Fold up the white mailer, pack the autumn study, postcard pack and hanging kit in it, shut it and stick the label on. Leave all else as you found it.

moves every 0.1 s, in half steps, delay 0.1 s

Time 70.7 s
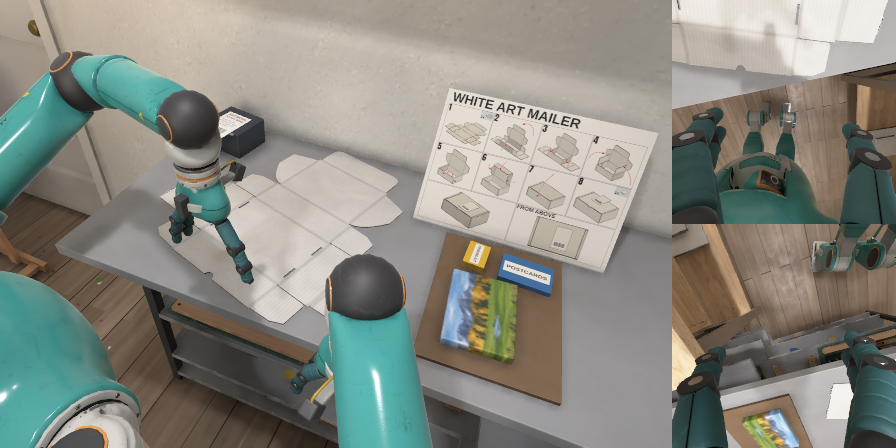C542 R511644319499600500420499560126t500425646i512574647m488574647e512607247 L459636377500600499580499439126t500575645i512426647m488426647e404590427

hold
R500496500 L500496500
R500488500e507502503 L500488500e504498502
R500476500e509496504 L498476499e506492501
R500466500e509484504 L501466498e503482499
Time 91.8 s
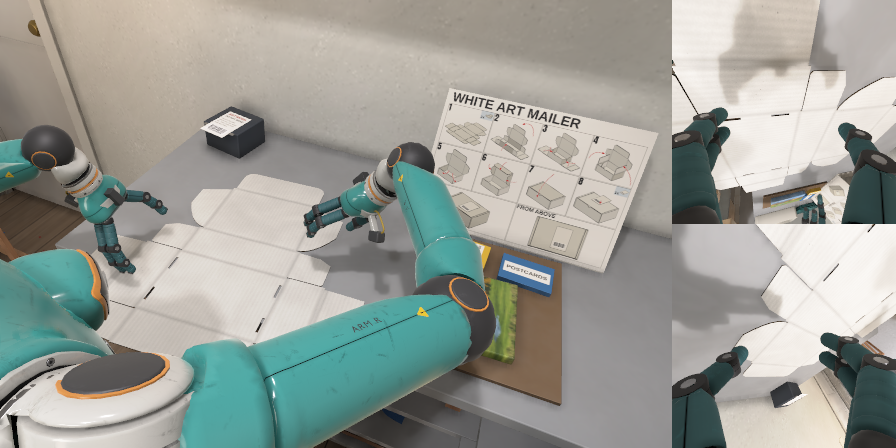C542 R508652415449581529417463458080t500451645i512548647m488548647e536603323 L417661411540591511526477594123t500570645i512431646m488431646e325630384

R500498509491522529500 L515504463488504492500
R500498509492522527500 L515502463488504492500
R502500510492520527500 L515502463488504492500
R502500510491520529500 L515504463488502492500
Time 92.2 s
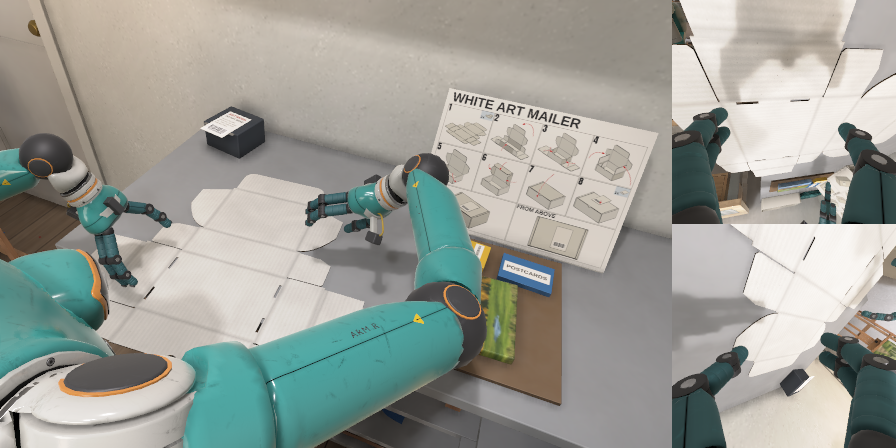C542 R508651417437571533422443475080t500451645i512548647m488548647e535606324 L421662403546589503527483595123t500570645i512431646m488431646e326633381

R503500508491520529500 L515504463489502490500
R504500506491520529500 L516502461489504490500
R505500509492520527500 L518502462488504492500
R505500509492522527500 L517504464488504492500
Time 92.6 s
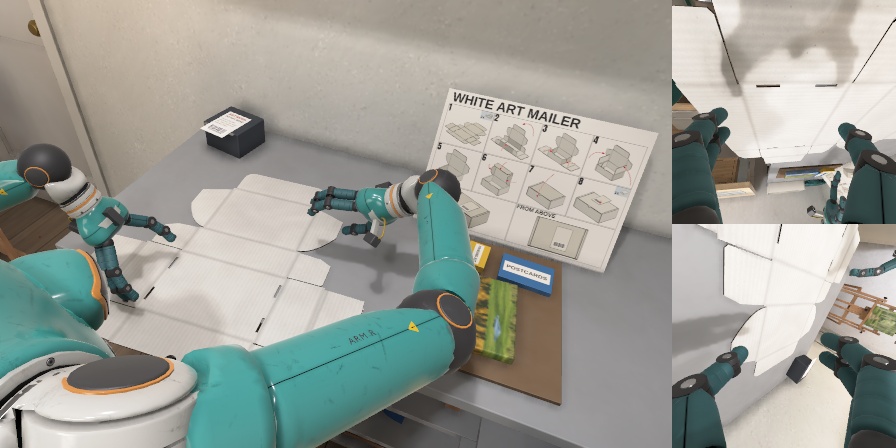C542 R508650419429558539434425490080t500451645i512548647m488548647e533610324 L424662395552585495528489595123t500570645i512431646m488431646e326637379

R506502507491522529500 L516506466488504492500
R506504507491520529500 L517510468492502494500
R506502507491520529500 L516516474494502495500
R506504507491520529500 L515518483495502496500
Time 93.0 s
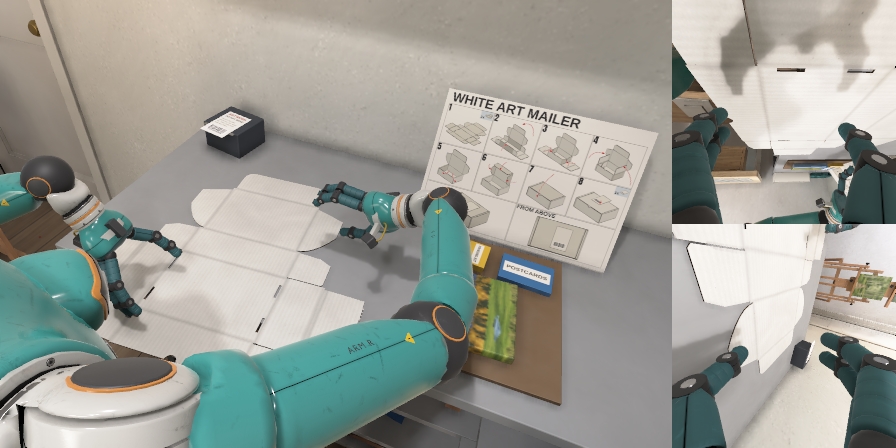C542 R510650421424545547451413505080t500451645i512548647m488548647e532614324 L428664387556582487530494595123t500570645i512431646m488431646e327640376

R506506507492520527500 L514520489
R506516507493520525500 L512522492
R503528508494516522500 L511522494
R493554510497508512500 L511522496
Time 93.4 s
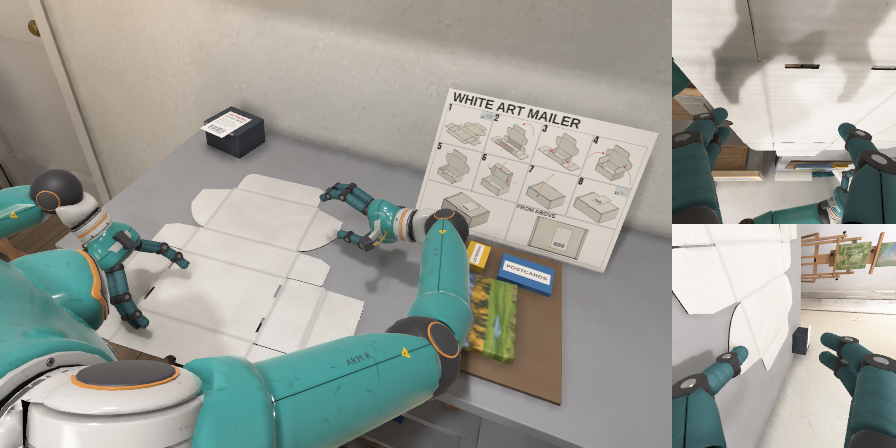C542 R511653423424533556472406517080t500451645i512548647m488548647e530619322 L431668385557581486530495595123t500570645i512431646m488431646e329643374

R488568512 L511522496501500498500
R487548509 L506524496511500496500
R493518506 L501524494521500492500
R497508501 L497522492526500492500
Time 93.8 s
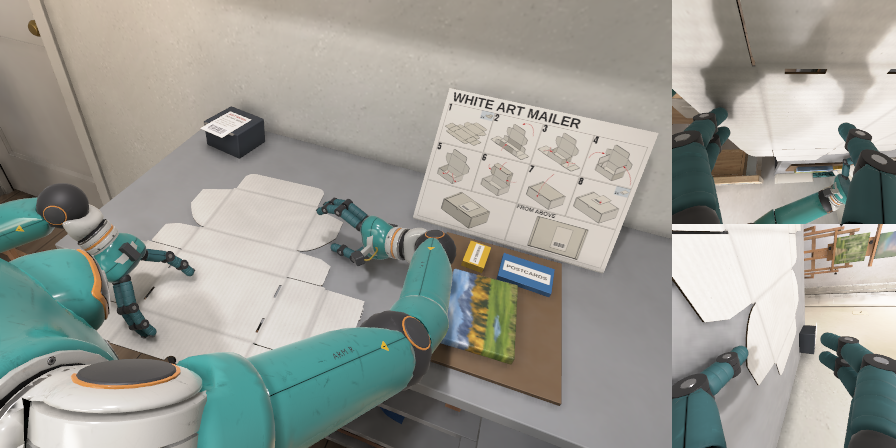C542 R509663425424531557475405518080t500451645i512548647m488548647e524623327 L433673384559580490530490595123t500570645i512430646m488431646e330645371

R490508502 L496522494524500491500
R469504510500498500500 L499514497513500495500
R449502516500494500500
R442500519500492500500
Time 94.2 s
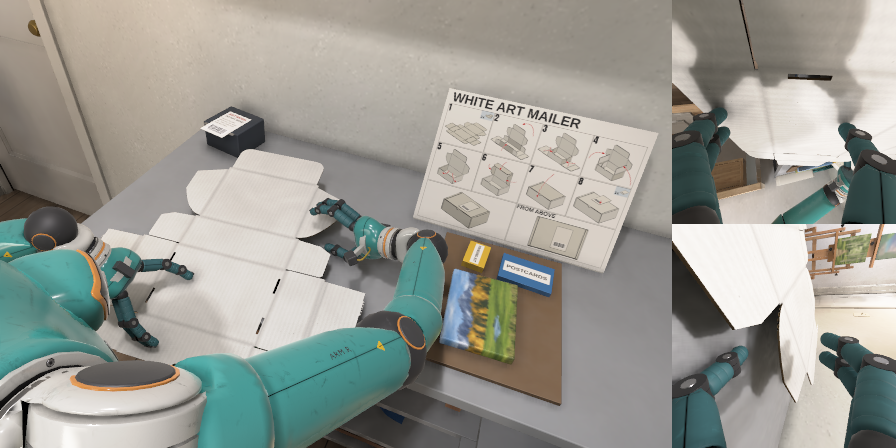C542 R504664426423531556475405518080t500451645i512548647m488548647e522624328 L433677383562579501530476592123t500570645i512430646m488431646e326648365

R442500521500492500500
R441500519500492500500
R446500517500494500500 Li500502500
R469498510500496500500
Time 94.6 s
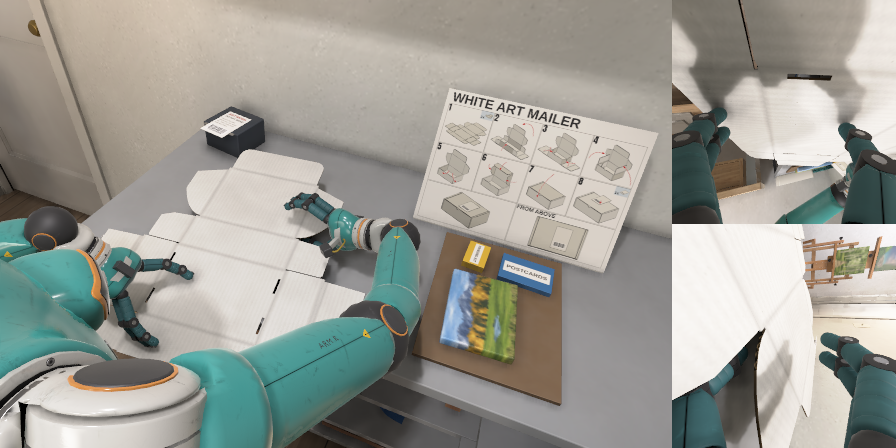C542 R490664431420531551474405516080t500451645i512548647m488548647e517625333 L433677383562579501530476592123t500570645i512430646m488431646e326648365

Li500502501
hold
hold
R499500497506496496500 L501504503489500504500
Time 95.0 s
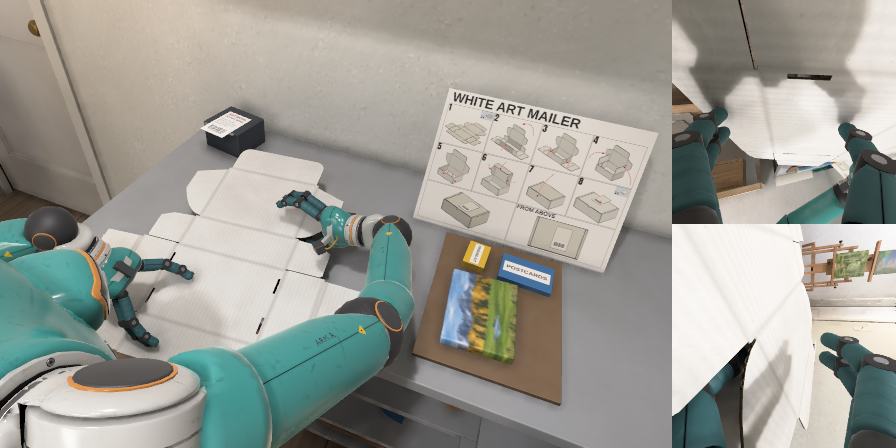C542 R489664431419531550474405516080t500451645i512548647m488548647e516624333 L433677383562579501530476592123t500570645i512431647m488431646e326648365

R496498494515494492500 L501506507477500507500
R495498491518492491500 L503502508472498509500
R498500490518490491500 L501502507471498511500
R496498494518490491500 L501504507470500512500
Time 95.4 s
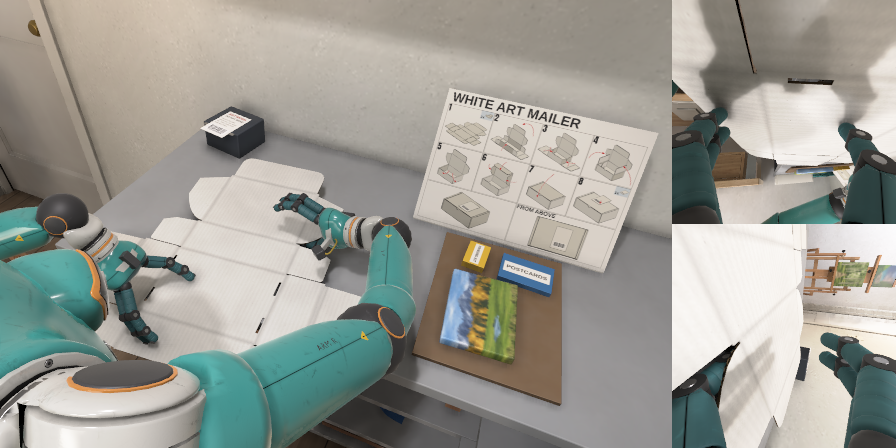C542 R488664429419530549468406505080t500451645i512548647m488548647e517625332 L433676384558580488530492595123t500570645i512431647m488431646e329646369

R496496494518492491500 L501508507469498510500
R496486489522488490500 L504514502475488502500
R497478483525484489500 L507520494484476492500
R496474480526482488500t500503501 L506524492485470489500i500500499
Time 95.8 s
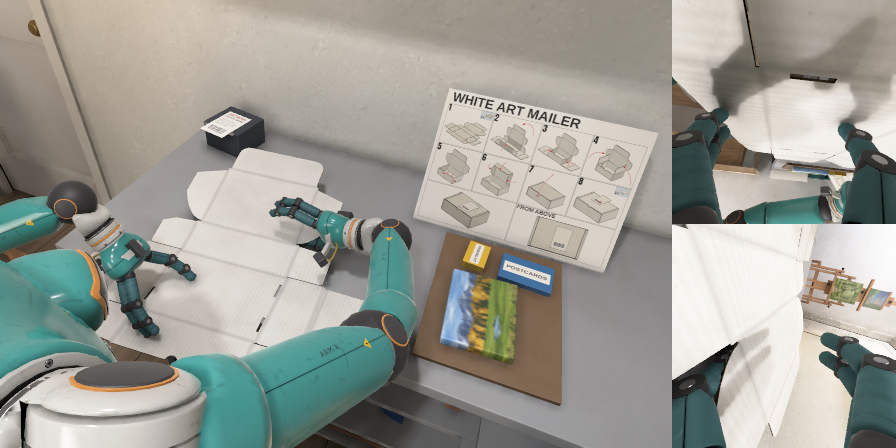C542 R487662427417528547461409487082t500449645i512548647m488548647e518626330 L434674384560578480525506597122t500570645i512432647m488431646e331646372

R495474482526482486500 L505524494484470488500
R496476480526482486500t500504501 L504524495482468487500t500499501
R497478479526482488500t500504500 L503524495482468487500i500499500
R497480479526482488500t500504500 L502524496482468487500t500498501
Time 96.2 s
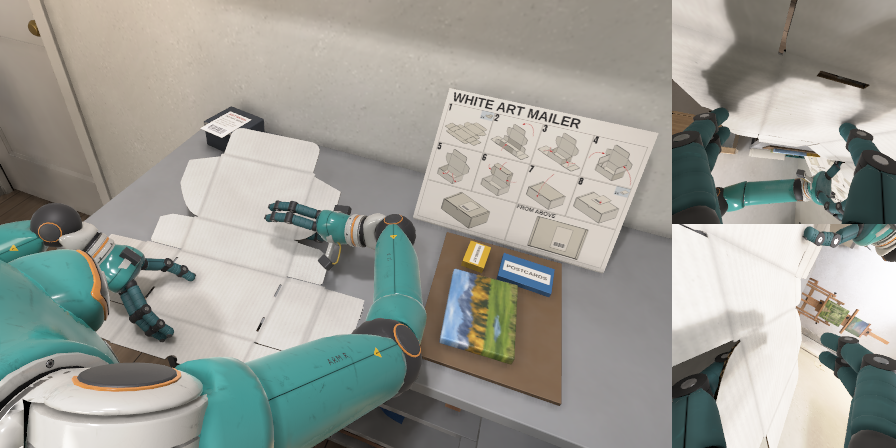C542 R486658422413528542456418463081t500449646i512548647m488548647e521626327 L437674384574567492505507600123t500571645i512432646m488431646e328651360

R495480478526482486500t500504500 L499526497483470490500
R496480476528482487500t500504500 L495526496484478497500t500498501
R495484473528482487500
R495488473526482488500t500504500 L492526498484494506500
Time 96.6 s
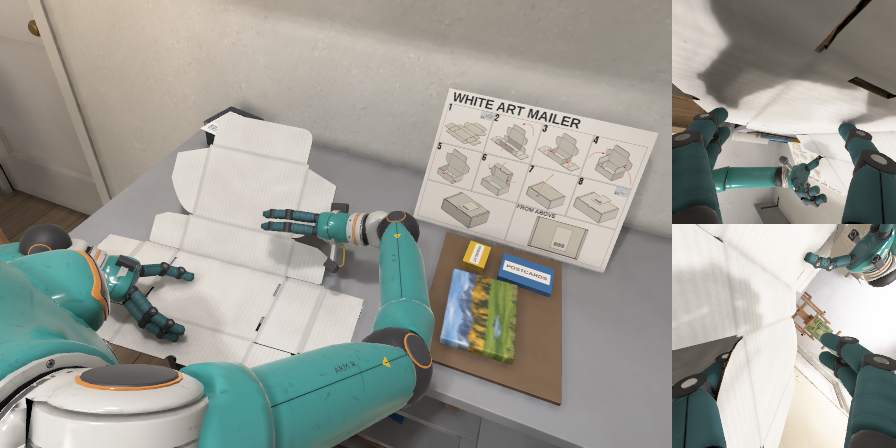C542 R485654416411528536455432442080t500450646i512548647m488548647e524626323 L439674384581559502491509599123t500571645i512431647m488431646e327656349

R495488473526482488500 Lt500498501
R495488473527484489500 L490526498
R494490471527486489500
R492492470529486489500
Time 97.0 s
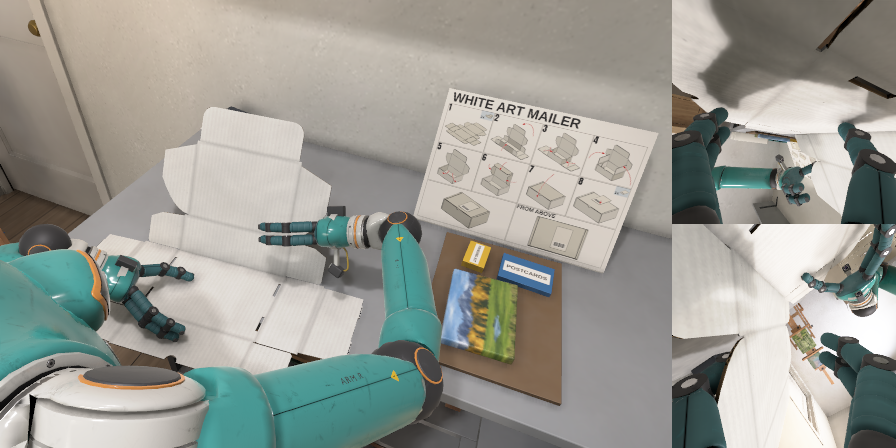C542 R484652410409529531458450424080t500451646i512548647m488548647e526627319 L439674384581559503490509599122t500570646i512431647m488431646e327656349

R492494470530486488500
R492496470530488488500
R492500470529488489500 Lt500498500
R493502468529488489500
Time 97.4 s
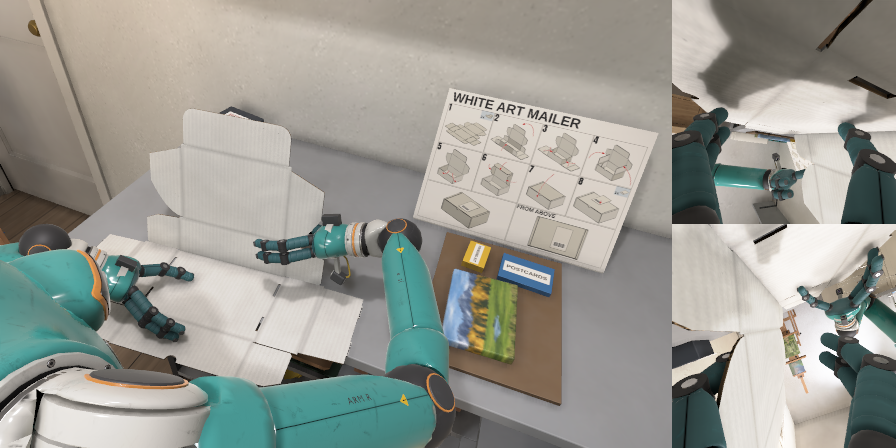C542 R482651402409530529463474411080t500451646i512548647m488548647e529630311 L439674384581559503490509599122t500570646i512431647m488431646e327656349

R491502467530488488500
R491506463533488487500e503518461
R489510457533488487500
R488520455533488487500
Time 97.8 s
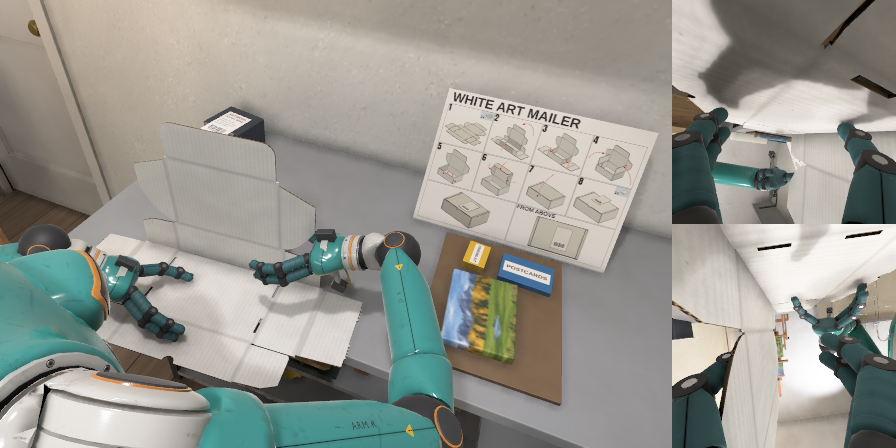C542 R481652395409531529469497405080t500451646i512548647m488548647e530632305 L439674384581559503490509599121t500569645i512431647m488431646e327656348

R489530453531488486500
R492540456530488488500
R493548464530488488500 Lt500500501
R494546471527488489500
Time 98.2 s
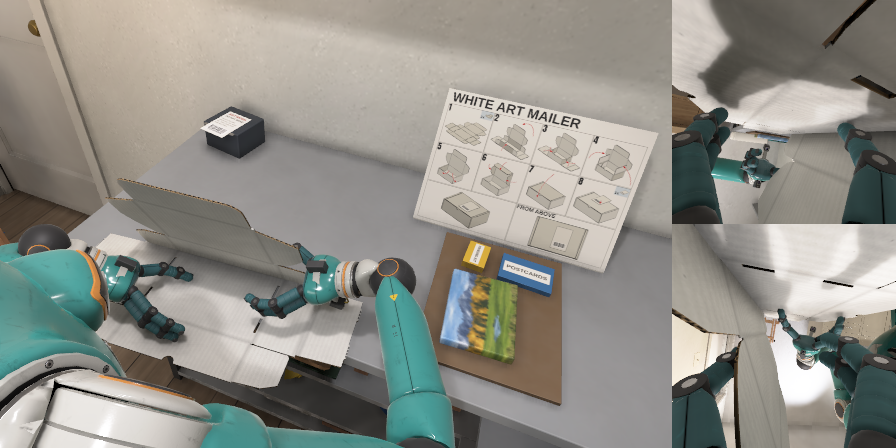C542 R479661384410533529479526406080t500451646i512548647m488548647e529638293 L439674384581559503490509599122t500570645i512431647m488431646e327656348

R495536478522490490500
R499520488513494495500
R499508497t500502499
hold
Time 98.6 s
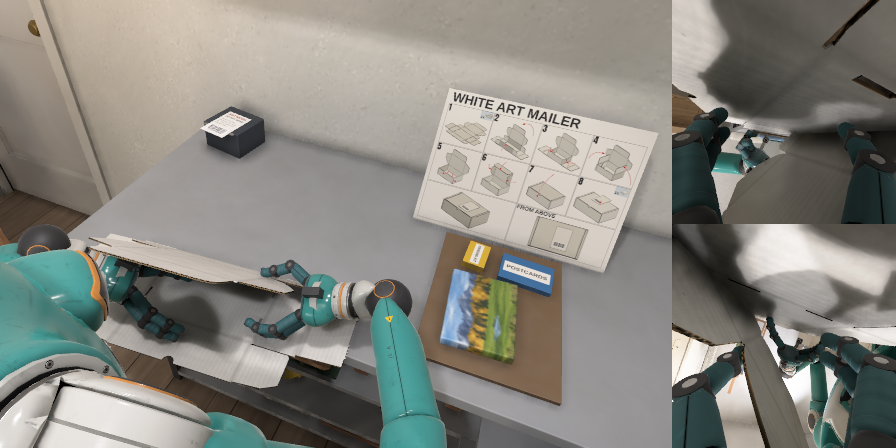C542 R478666380410534528485538409079t500452646i512548647m488548647e528640290 L439674384581559503490509599122t500570646i512431647m488431646e327656348

R501502503498500499500
R500498504496502500500t500502500
R501486516485506504500
R502472529475510511500t500501501
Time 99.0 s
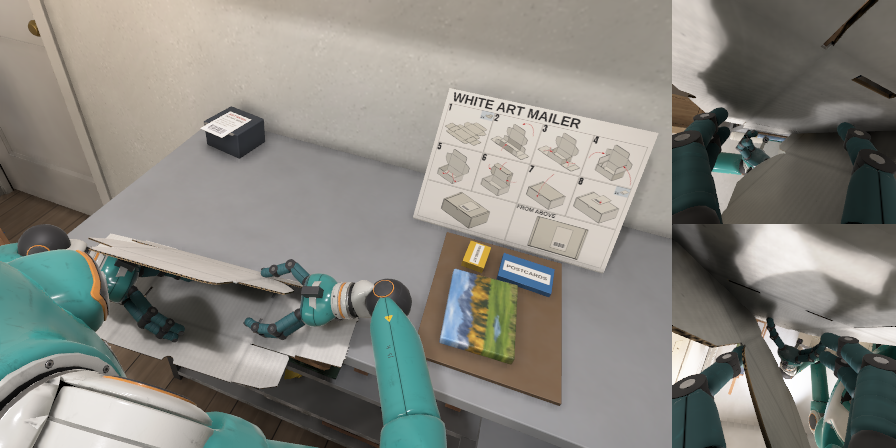C542 R478665381410534528484535408079t500452645i512548647m488548647e528640290 L439674384581559503490509599122t500570646i512431647m488431646e327656348

R504470539469512514500 Lt500500499
R505474542467512513500
R507480543467512513500
R509486542468512512500t500500501
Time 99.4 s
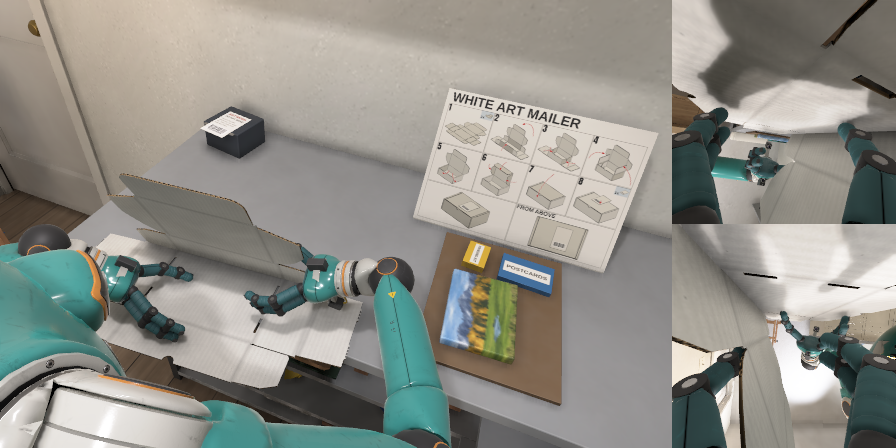C542 R479659389410532529474512404079t500452646i512548647m488548647e529637297 L439674384581559503490509599122t500570645i512431647m488431646e327656348

R514492537468512512500t500499500
R517496530468512512500 Lt500500501
R519498526466512511500
R519496526469510510500i500496500m500496500
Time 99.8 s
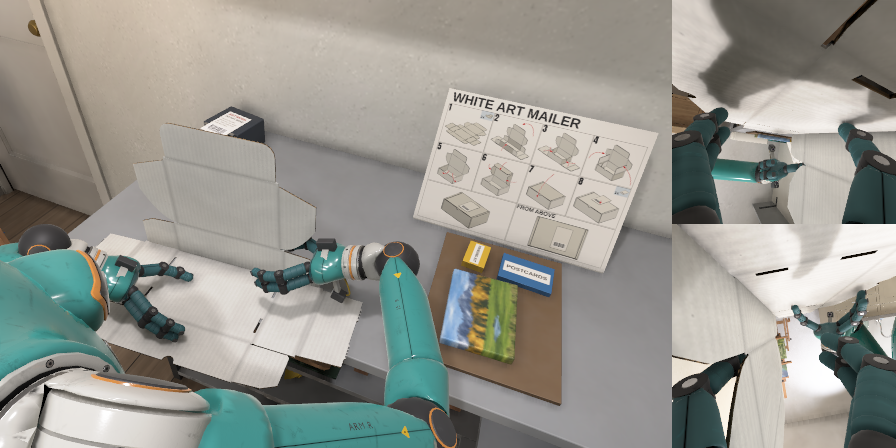C542 R482657396409531529465485407080t500451646i512548647m488548647e529634305 L439674384581559503490509599122t500570645i512431647m488431646e327656349

R519502526475506502500i500495500m500495500
R519508525483502490500i500495500m500495500
R519514520495496478500i500495500m500495500
R517518515505492469500i500495500m500495500
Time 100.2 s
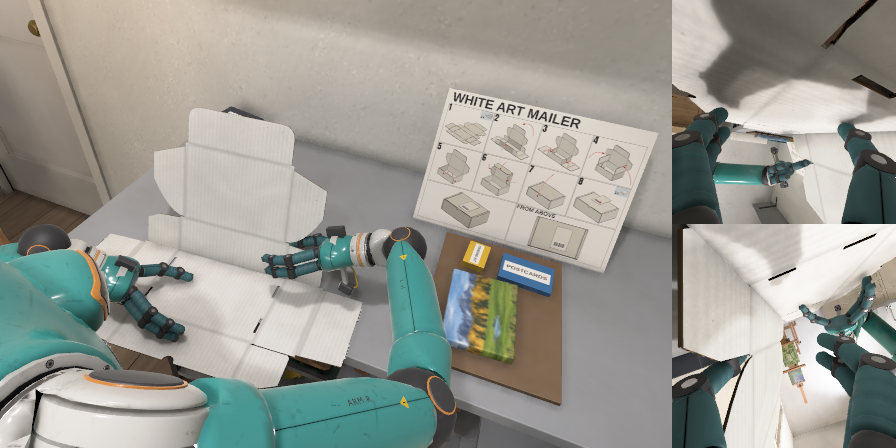C542 R486658401411537527462471412076t500451646i512544646m488543647e529629312 L439674384581559503490509599122t500570646i512431647m488431646e327656348

R515518511511488467500t500501500i500499500m500499500
R515516511512488466500t500510500i500494500m500494500
R515518511510488465500t500522498i500486498m500486498
R517518510509488467500t500503500i500498500m500498500
